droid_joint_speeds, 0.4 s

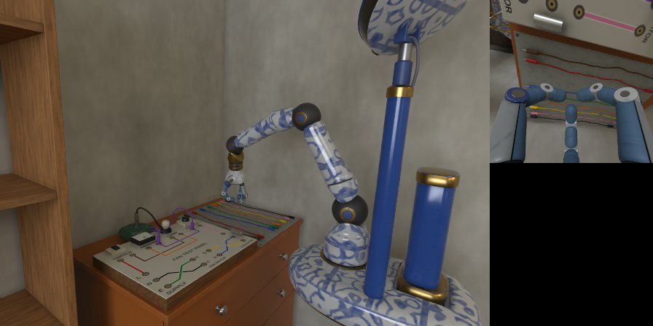R joints -8 24 -9 96 -7 59 20, 538 -32 1054, 4 -17 -99, 96 -28 9, 18, tips 0 -17 133, 15 9 132, -15 8 133. Torso joints 572. Base. Camera -157 940 1439, 55 -81 -18, -82 -57 4

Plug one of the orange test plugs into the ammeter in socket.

[0.57, 0.26, 0.00, -0.36, 0.17, 0.61, -0.93, 0.87, 0.000, 0.000, 0.000, 0.000, 0.000, 0.000, 0.000, 0.000, 0.000, 0.000, 0.000, 0.000, 0.000]
